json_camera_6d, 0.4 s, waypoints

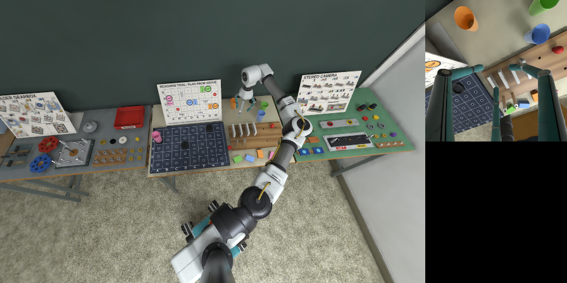R 194 -206 1089, 0 47 88, 62 69 -37, 68, tips 0 -40 200, 35 21 200, -35 20 200. Base. Head -36 62. Camera 1031, 0 -46 -89
{"arm": {"position": [0.194, -0.206, 1.089], "rotation": [0.782, -0.551, 0.291, 0.623, 0.692, -0.365], "gripper": 0.068, "thumb": [0.000, -0.040, 0.200], "index": [0.035, 0.021, 0.200], "middle": [-0.035, 0.020, 0.200]}, "base": [0.000, 0.000, 0.000], "head": [-0.631, 1.084]}

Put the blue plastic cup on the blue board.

{"arm": {"position": [0.339, -0.231, 1.122], "rotation": [0.803, -0.529, 0.274, 0.596, 0.711, -0.374], "gripper": 0.068, "thumb": [0.000, -0.041, 0.200], "index": [0.035, 0.021, 0.200], "middle": [-0.036, 0.020, 0.200]}, "base": [0.000, 0.000, 0.000], "head": [-0.628, 1.084]}
